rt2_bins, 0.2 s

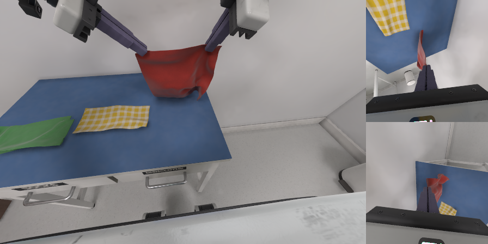R 535 -137 1003, 58 20 -79, -81 9 -57, 2. L 537 62 1001, 29 -63 -72, 94 3 35, 2. Base. Head -7 52. Camera 145 -9 1149, 62 -7 -78, -12 -99 0

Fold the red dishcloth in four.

0 121 128 142 123 127 132 248 121 129 142 130 126 127 248 128 128 128 128 128
